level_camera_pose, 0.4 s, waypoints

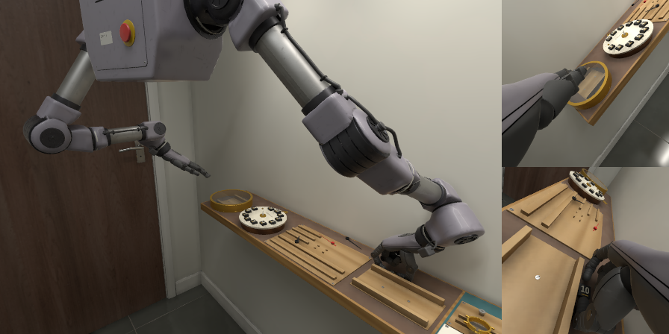R 369 470 619, -2 100 3, -50 -4 86, 13, tips 15 27 108, 23 67 110, 5 43 74, -11 41 66, -27 37 59. L -268 358 1021, 0 100 0, -95 1 -31, 29, tips 56 -104 75, 30 -143 96, 5 -153 102, -20 -145 97, -44 -123 85. Base. Camera 466, 0 28 96, 100 0 0
R592618405498600503450496586013t500500500i500500500m500500500r500500500l500500500 L433589505500600500405501469029t500500500i500500500m500500500r500500500l500500500 B500500500

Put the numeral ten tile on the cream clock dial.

R592618405498600503450496586005t500504500i499492499r500500499 L433589505500600500405500469029
